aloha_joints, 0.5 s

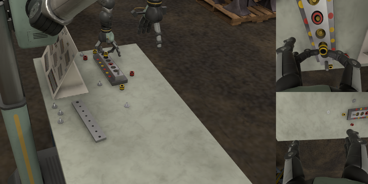R joints -36 138 48 111 -76 35 59, 487 -274 417, 0 0 -100, 0 100 0, 126, tips 0 -75 145, 23 74 147, 0 74 147, -23 74 147. L joints 80 43 -104 108 -72 -14 140, 452 209 84, 0 0 -100, -97 23 0, 18, tips 0 22 129, 23 -78 145, 0 -14 131, -23 -78 145. Torso joints 880. Base. Camera -77 -1306 1008, 36 71 -60, 91 -41 6
[1.390, 0.754, -1.823, 1.886, -1.248, -0.244, 2.444, 0.14, 0.000, 0.022, 0.129, 0.023, -0.078, 0.145, 0.000, -0.014, 0.131, -0.023, -0.078, 0.145, -0.626, 2.411, 0.842, 1.935, -1.320, 0.604, 1.028, 1.00, 0.000, -0.075, 0.145, 0.023, 0.074, 0.147, 0.000, 0.074, 0.147, -0.023, 0.074, 0.147, 0.880, 0.000, 0.000, 0.000]

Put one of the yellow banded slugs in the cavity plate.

[1.376, 0.750, -1.827, 1.869, -1.234, -0.252, 2.429, 0.03, 0.000, 0.017, 0.127, 0.023, -0.077, 0.145, 0.000, -0.007, 0.127, -0.023, -0.078, 0.145, -0.626, 2.412, 0.842, 1.935, -1.320, 0.604, 1.028, 1.00, 0.000, -0.075, 0.145, 0.023, 0.074, 0.147, 0.000, 0.074, 0.147, -0.023, 0.074, 0.147, 0.880, 0.000, 0.000, -0.001]
